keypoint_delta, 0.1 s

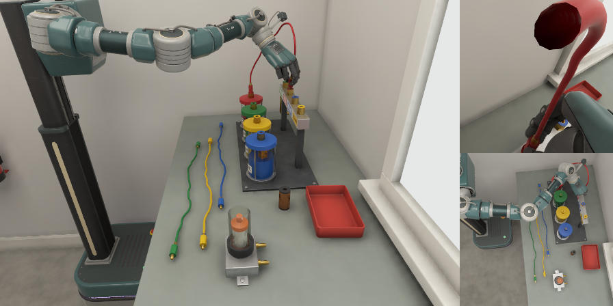R 190 313 1037, 28 94 20, 51 3 -86, 10, tips 15 35 124, 23 59 125, 7 60 125, -10 40 61, -21 40 55. Base. Camera 1356, -2 49 87, 100 5 0

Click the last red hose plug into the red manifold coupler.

R499500500507501492497500509t501512496i499495499m500494498r500500498l500500499 B500500500
